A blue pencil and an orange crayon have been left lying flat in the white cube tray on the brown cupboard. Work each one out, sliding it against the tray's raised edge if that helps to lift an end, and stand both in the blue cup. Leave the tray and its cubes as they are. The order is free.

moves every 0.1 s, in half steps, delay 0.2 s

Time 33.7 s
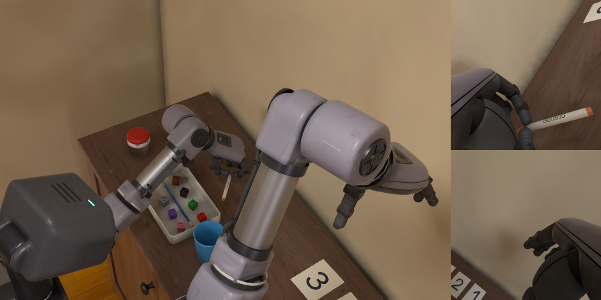C547 R554668385500600502581499558096t515488623i526605624m505606625r484606622l460602603e494682340 L510796508509599510400509498000t515463608i521447610m505455565r488458557l472461552e434776446

L493442470521530482500
L492448472521528482500
L492456466521528482500
L490468462521528482500
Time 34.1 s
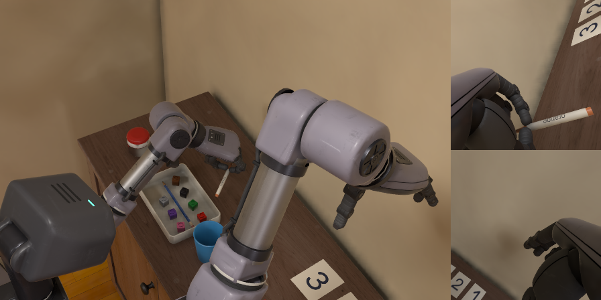C547 R554668385500600502581499558096t515488623i526605624m505606625r484606622l460602603e494682340 L509784502525594523404520520000t515463608i521447610m505455565r488458557l472461552e427781447

L492482460521528482500
L490490459521528482500
L490494456521528482500
L490496459521528482500
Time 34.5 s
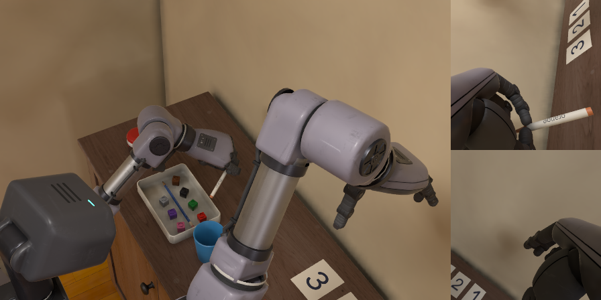C547 R554668385500600502581499558096t515488623i526605624m505606625r484606622l460602603e494682340 L508778495542585531413527542000t515463608i521447610m505455565r488458557l472461552e419786448

L492496458523530480500
L490496459523528480500
L490494459523528480500
L490496459521528482500
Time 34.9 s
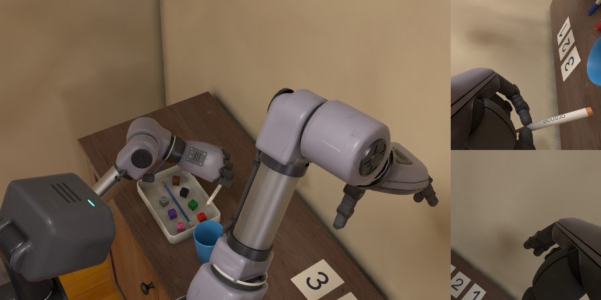C547 R554668385500600502581499558096t515488623i526605624m505606625r484606622l460602603e494682340 L507776486559574534428529563000t515463608i521447610m505455565r488458557l472461552e408790448

L492496460523528483500
L492496460523528483500
L490494459521528482500
L490494459521528482500
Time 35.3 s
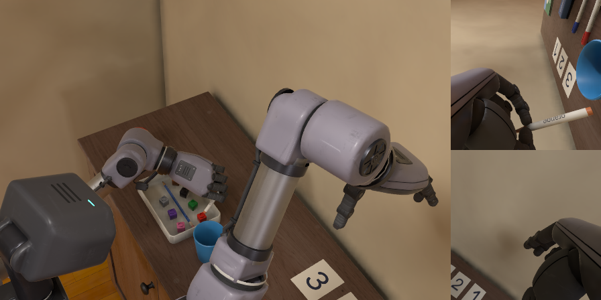C547 R554668385500600502581499558096t515488623i526605624m505606625r484606622l460602603e494682340 L505775477574559532445525580000t515463608i521447610m505455565r488458557l472461552e398791449

L492496460523528483500
L493496462523528483500
L493496462521528482500
L492494460521530482500
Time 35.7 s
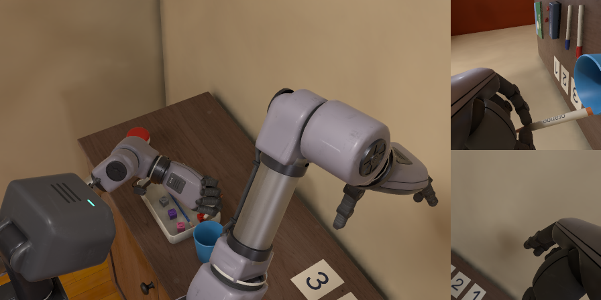C547 R554668385500600502581499558096t515488623i526605624m505606625r484606622l460602603e494682340 L504773469586545525464517592000t515463608i521447610m505455565r488458557l472461552e391790450

L492494463521528482500
L494496469520524486500
L496498476513516490500
L499498484507510493500
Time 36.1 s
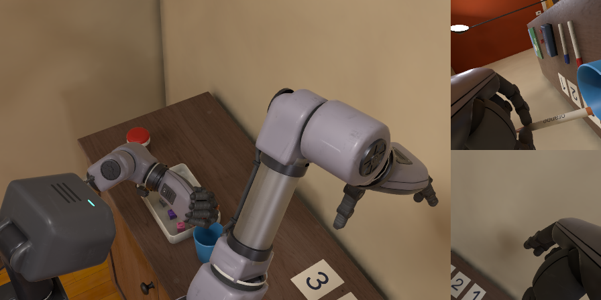C547 R554668385500600502581499558096t515488623i526605624m505606625r484606622l460602603e494682340 L502771461594530514484505599000t515463608i521447610m505455565r488458557l472461552e387789451

L499498496503504497500
hold
hold
hold
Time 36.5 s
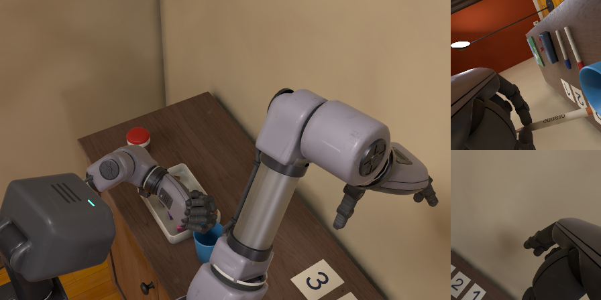C547 R554668385500600502581499558096t515488623i526605624m505606625r484606622l460602603e494683340 L502771458596525509490500600000t515463608i521447610m505455565r488458557l472461552e386789451

L501508496
L504516493
L504532490t500496499i500505497
L504546490501502501500
L501558493
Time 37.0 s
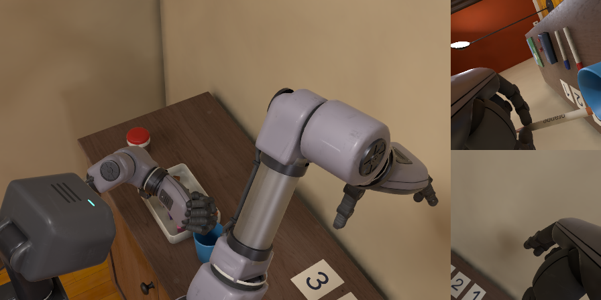C547 R554668385500600502581499558096t515488623i526605624m505606625r484606622l460602603e494683340 L502772457596526509490501600000t515463608i521447610m505455565r488458557l472461552e387790450

L501558496
L500552500
L500540500
L500528500
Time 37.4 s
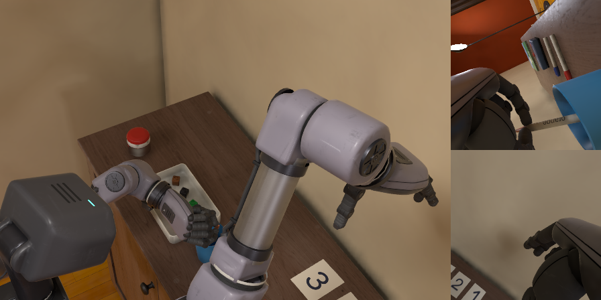C547 R554668385500600502581499558096t515488623i526605624m505606625r484606622l460602603e494682340 L503783456596526508491500600000t515463608i521447610m505455565r488458557l472461552e386795446

L500520500
L500512500
L500508500
hold
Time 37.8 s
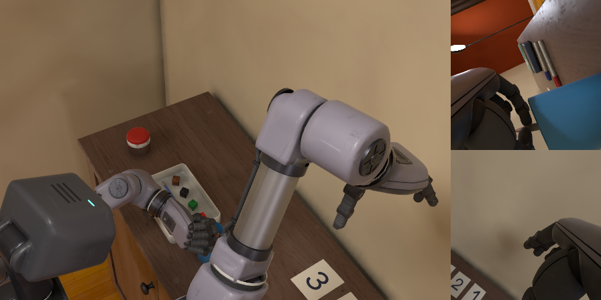C547 R554668385500600502581499558096t515488623i526605624m505606625r484606622l460602603e494682340 L503789456596526508491500600000t515463608i521447610m505455565r488458557l472461552e386797443

hold
hold
Lt501498499i500503498
Lt501500500i500501500
Lt500501500i500499500
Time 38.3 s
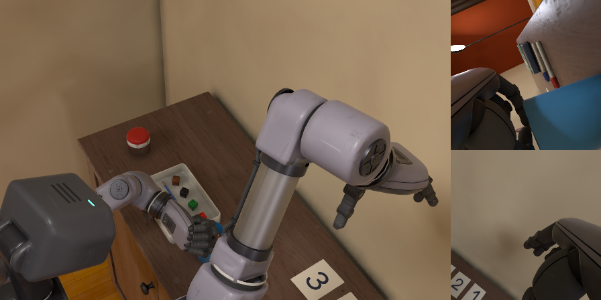C547 R554668385500600502581499558096t515488623i526605624m505606625r484606622l460602603e494683340 L503790456596526508491500600000t515463608i521447610m505455565r488458557l472461552e386797443

hold
Lt500501500i500498500
Lt500502500
Lt500505500i501494500m500500501r500500501l500500501
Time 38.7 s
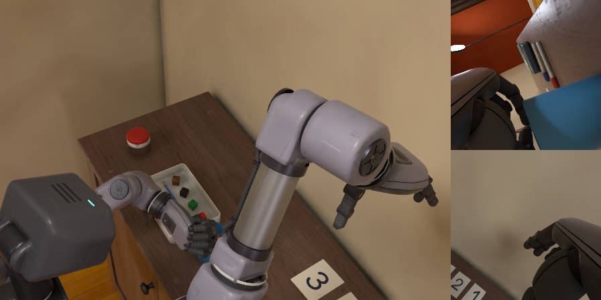C547 R554668385500600502581499558096t515488623i526605624m505606625r484606622l460602603e494683340 L503790456596526508491500600000t515464609i521446610m505455565r488458557l472461552e386797443

Lt500507500i501492500m500501505r500501505l500501504
Lt501504500m500501507l500501505
Lm500501507r500501505l500501505
Lr500501504l500501504
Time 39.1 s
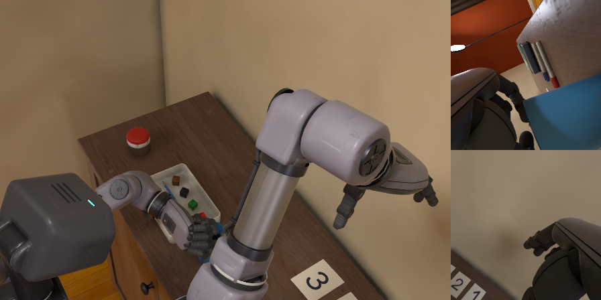C547 R554668385500600502581499558096t515488623i526605624m505606625r484606622l460602603e494683340 L503790456596526508491500600005t515469609i522441610m505456566r488458559l473461553e386797443

Lm500500502
Lm500500501r500500502
L500498500r500500501l500500501
L500492500
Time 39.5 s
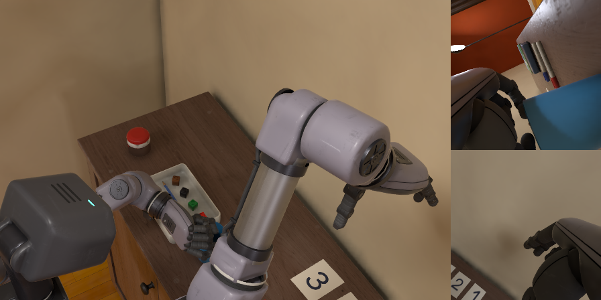C547 R554668385500600502581499558096t515488623i526605624m505606625r484606622l460602603e494683340 L503790456596526508491500600008t516470609i522437610m505457573r489460565l473462559e386797443

L500486500
L500478500
L500472500
L500474500
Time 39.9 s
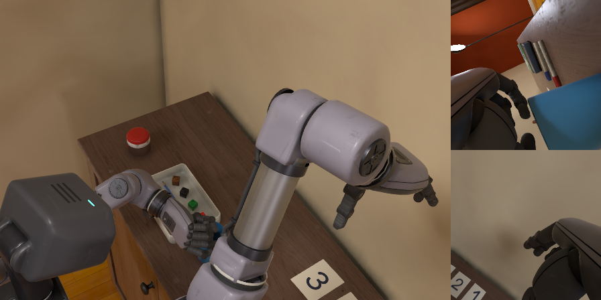C547 R554668385500600502581499558096t515488623i526605624m505606625r484606622l460602603e494683340 L503789456596526508491500600008t516470609i522437610m505457574r489460566l473462559e386797444

hold
L500496500
hold
hold
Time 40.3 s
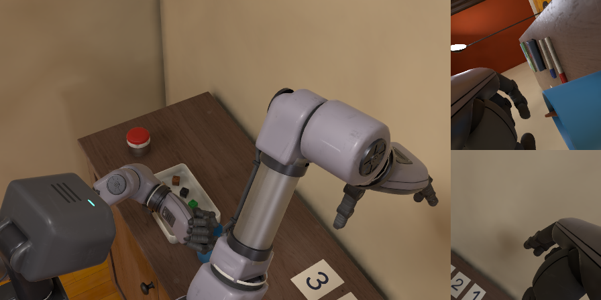C547 R554668385500600502581499558096t515488623i526605624m505606625r484606622l460602603e494683340 L503785456596526508491500600008t516470609i522437610m505457574r489460566l473462559e386795445

L499500504497494500500
L496500510493490501500
L494498517487480504500
L494496525484474507500
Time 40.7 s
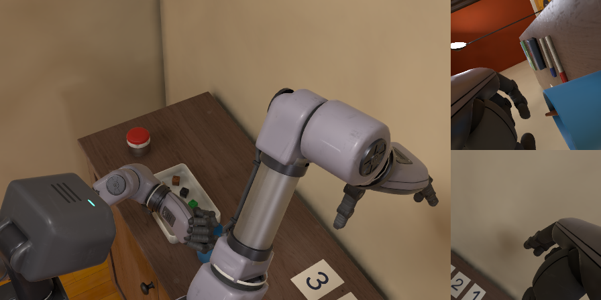C547 R554668385500600502581499558096t515488623i526605624m505606625r484606622l460602603e494683340 L503784456596526510489501599008t516470609i522437610m505457574r489460566l473462560e386795445

L493494530482468507500
L491494531479466507500
L490494532479466507500
L491494531479466507500
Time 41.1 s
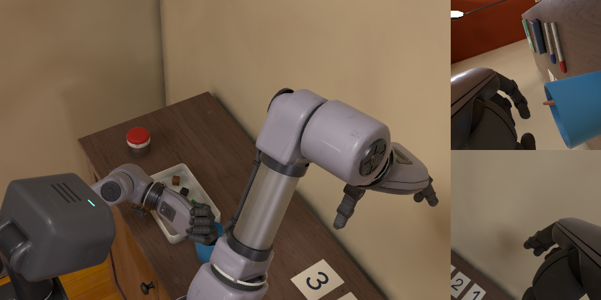C547 R554668385500600502581499558096t515488623i526605624m505606625r484606622l460602603e494683340 L501784462591533525470512595008t516470609i522437610m505457574r489460566l473462560e381795445

L491492531482466507500
L491494531480466508500
L491498528480466508500
L491500528479466507500
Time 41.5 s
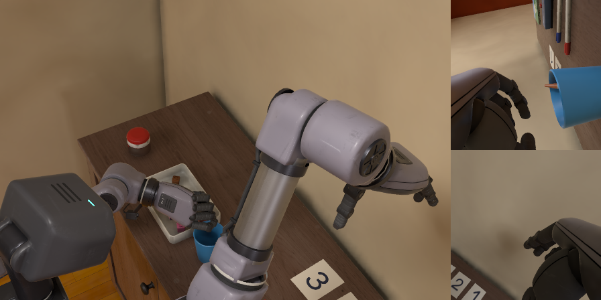C547 R554668385500600502581499558096t515488623i526605624m505606625r484606622l460602603e494683340 L499783469581543539448522583008t516470609i522437610m505457574r489460566l473462560e378795444

L487504524480466506500
L484508521482466507500
L483512520480464508500
L484512518480466508500
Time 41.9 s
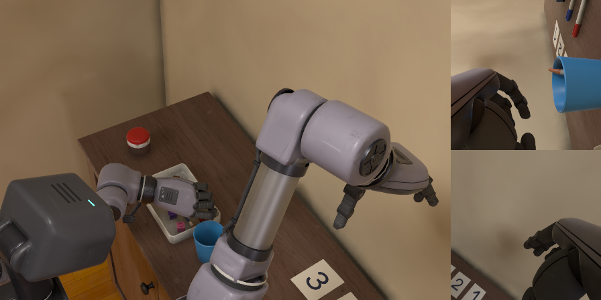C547 R554668385500600502581499558096t515488623i526605624m505606625r484606622l460602603e494683340 L496783475568553550429530564008t516470609i522437610m505457574r489460566l473462560e380798441

L484510518479466507500
L484510521480466508500
L484510521480466508500
L484510521480466508500
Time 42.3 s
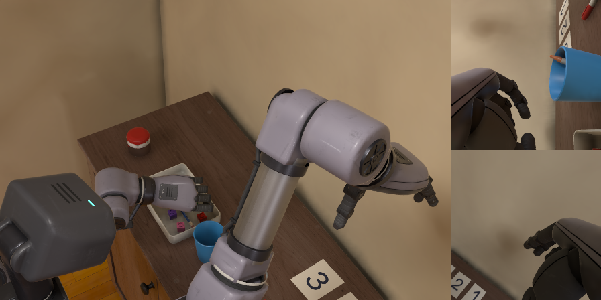C547 R554668385500600502581499558096t515488623i526605624m505606625r484606622l460602603e494683340 L492786480552565556415534540008t516470609i522437610m505457574r489460566l473462560e383803436

L484510521480466508500
L484512521480466508500
L484512521480466508500
L483512523480466508500
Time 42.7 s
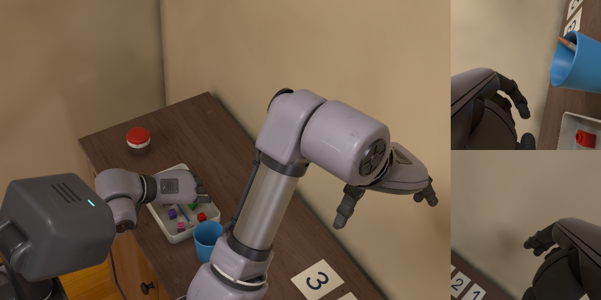C547 R554668385500600502581499558096t515488623i526605624m505606625r484606622l460602603e494683340 L488789484535576556406532514008t516470609i522437610m505457574r489460566l473462560e390806433

L486510523480466508500
L484510524479466510500
L486510523480466508500
L484510524480466508500
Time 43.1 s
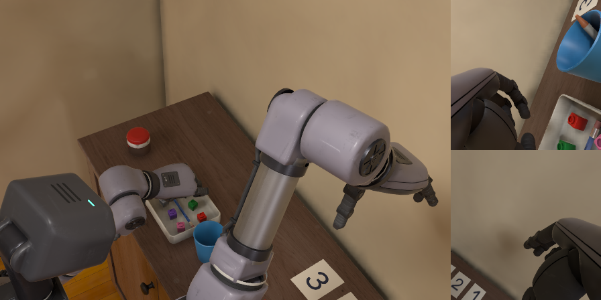C547 R554668385500600502581499558096t515488623i526605624m505606625r484606622l460602603e494683340 L484792488517585550405527487008t516470609i522437610m505457574r489460566l473462560e398806431

L483512523480466508500
L484510524480466508500
L484512524480466508500
L484512524480466508500
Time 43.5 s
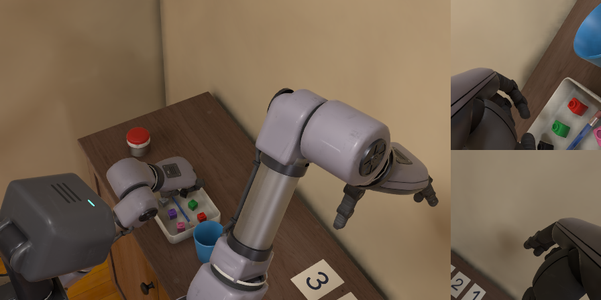C547 R554668385500600502581498558096t515488623i526605624m505606625r484606622l460602603e494683340 L480794493502592539410518461008t516470609i522437610m505457574r489460566l473462560e405805431

L484516521483470508500
L489522517487478507500
L493532510491486506500
L497536506496494501500
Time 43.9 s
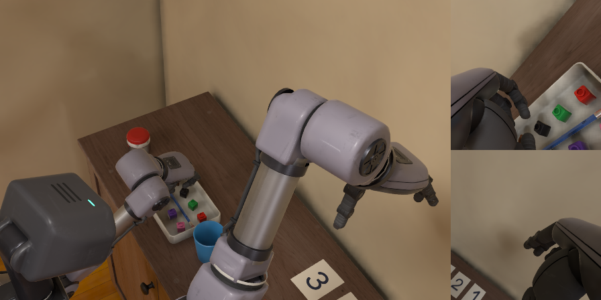C547 R554668385500600502581498558096t515488623i526605624m505606625r484606622l460602603e494683340 L477797497489596526420507440008t516470609i522437610m505457574r489460566l473462560e412802433

L499530501
L497520500
L500510500
hold
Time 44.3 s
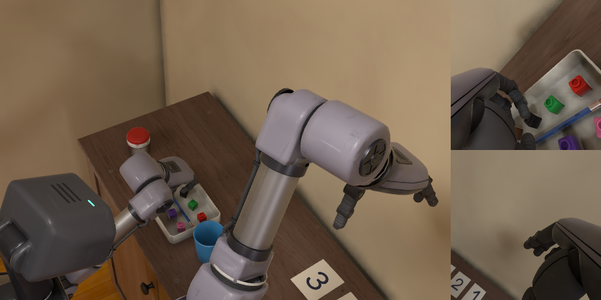C547 R554668385500600502581499558096t515488623i526605624m505606625r484606622l460602603e494683340 L476804498487597522423504437008t516470609i522437610m505457574r489460566l473462560e411803432

hold
L500500500
hold
L500504500
L501506501
L501508501
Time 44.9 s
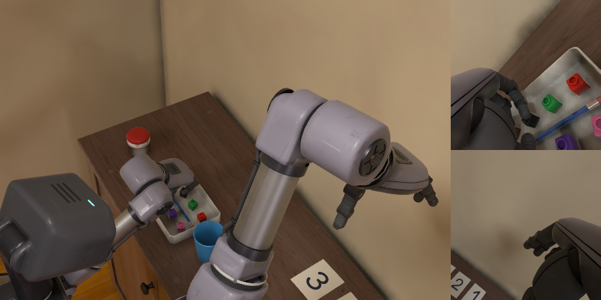C547 R554668385500600502581499558096t515488623i526605624m505606625r484606622l460602603e494683340 L476805498487597522423504437008t516470609i522437610m505457574r489460566l473462560e411804432

L503508500
L503508500
L501508501
L500510500
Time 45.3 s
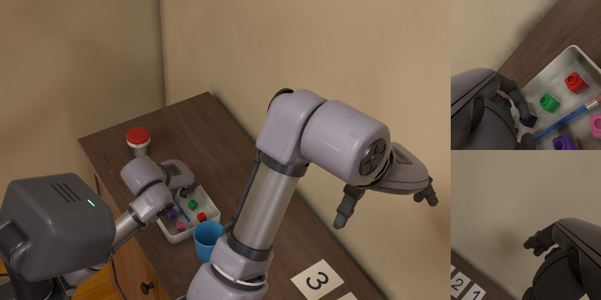C547 R554668385500600502581499558096t515488623i526605624m505606625r484606622l460602603e494683340 L476806498487597522423504437008t516470609i522437610m505457574r489460566l473462560e410804431

L500512500
L500512500
L500512500
L500512500
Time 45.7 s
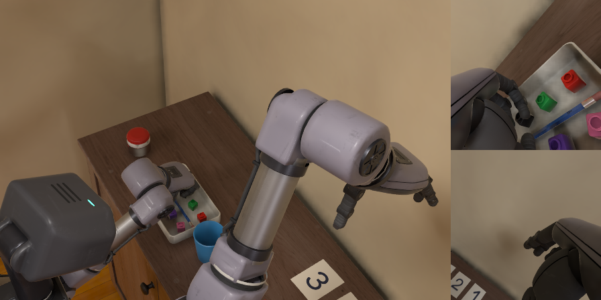C547 R554668385500600502581499558096t515488623i526605624m505606625r484606622l460602603e494683340 L477808498487597522423504437008t516470609i522437610m505457574r489460566l473462560e410804431

L499512499
L500510500
L500510500
L500510500
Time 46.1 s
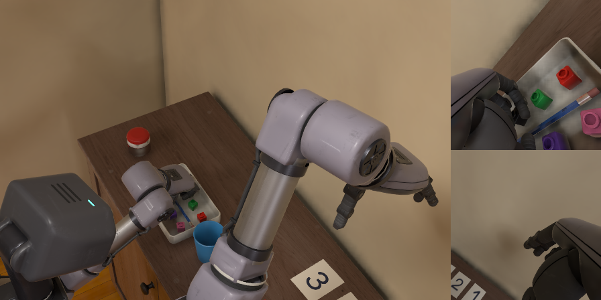C547 R554668385500600502581499558096t515488623i526605624m505606625r484606622l460602603e494683340 L476811498487597522423504437008t516470609i522437610m505457574r489460566l473462560e409805430

L500512500
L500512500
L500512500
L500510500
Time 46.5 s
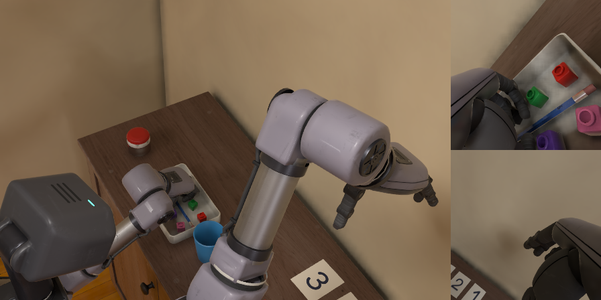C547 R554668385500600502581499558096t515488623i526605624m505606625r484606622l460602603e494682340 L476813498487597522422504437008t516470609i522437610m505457574r489460566l473462560e409806429

L500512500
L500500500
Li500499500m500500501
hold
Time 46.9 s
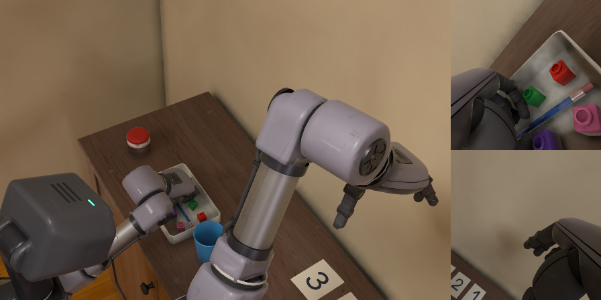C547 R554668385500600502581498558096t515488623i526605624m505606625r484606622l460602603e494682340 L477814498487597523423505437008t516470608i522438609m505457574r489460566l473462560e408806428

hold
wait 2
L499500499t500498500i500502500
Lt500495500i500505500
hold
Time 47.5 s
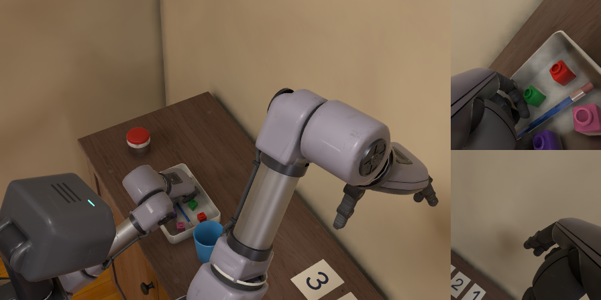C547 R554668385500600502581499558096t515488623i526605624m505606625r484606622l460602603e494682340 L477814498487597522423504437008t516470609i522437609m505457575r489460566l473462560e408806429

Li500505500
Lt500498500i500505500
Lt500498500i500505500
Lt500497500i500505500
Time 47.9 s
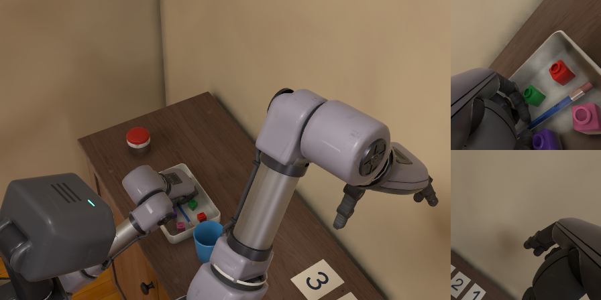C547 R554668385500600502581499558096t515488623i526605624m505606625r484606622l460602603e494682340 L476814498487597522423504437001t516465609i522443609m505457575r489460566l473462560e408806429

Lt500496500i500505500
Lt500500499i500501500
L500502500t500498498i500502498m500500498r500500499l500500499
Lt501496497i500503497m500500497r500500497l500500497
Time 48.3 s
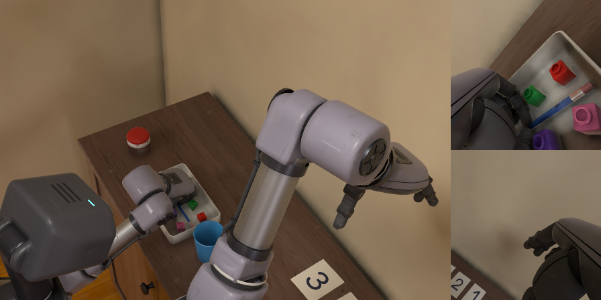C547 R554668385500600502581499558096t515488623i526605624m505606625r484606622l460602603e494682340 L476814498487597522423504437000t515464609i521447610m505457575r489460566l473462560e408806429

Lt501496498m500500497
Li500504498m500500497r500500497
L500502500m500500497r500500497l500500498
Lt501498500i500503499m500500497l500500498
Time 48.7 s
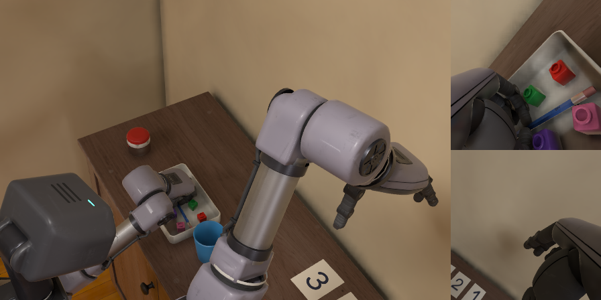C547 R554668385500600502581499558096t515488623i526605624m505606625r484606622l460602603e494683340 L476814498487597522423504437000t515463608i521447609m505457572r489460563l473462557e408806429

Lm500500497r500499498l500499498
hold
Lt501497499
hold
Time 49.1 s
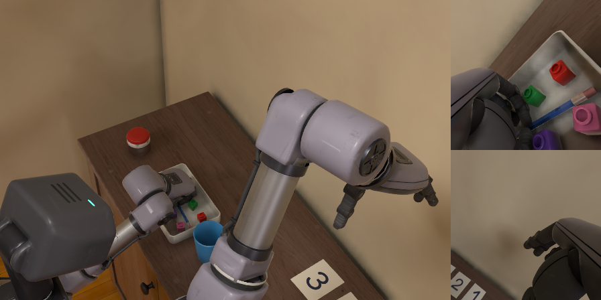C547 R554668385500600502581499558096t515488623i526605624m505606625r484606622l460602603e494683340 L477814498487597522423504437000t515464608i521448609m505457568r489459560l473462555e408806429

Lt501496498i500503498
Li500504498m500499499r500500499l500500499
Lm500499498r500499498l500499499
Ll500499498
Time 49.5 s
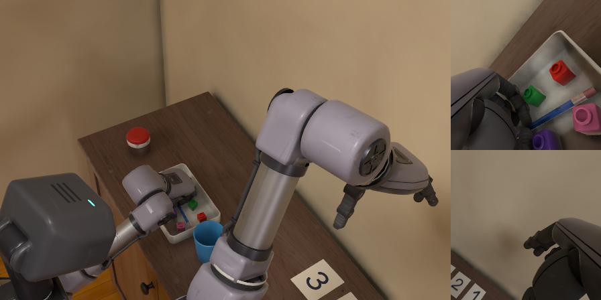C547 R554668385500600502581499558096t515488623i526605624m505606625r484606622l460602603e494683340 L477814498487597522423504437000t515464608i521448609m505457567r488459560l473461554e408806429

L500500500m500500498
L500498500
L500494500
L500484500
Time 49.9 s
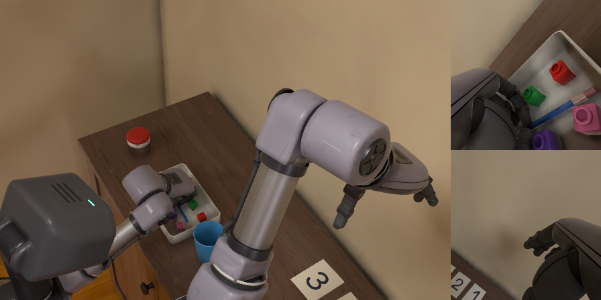C547 R554668385500600502581499558096t515488623i526605624m505606625r484606622l460602603e494683340 L477814498487597522423504437000t515464608i521448610m505456565r488458558l472460552e408806429

L500472500
L500458500501500501500t501498499i500502498m500500501
L503448497503504500500m500500502r500501501l500500501
L506442494507512499500r500501502l500501502
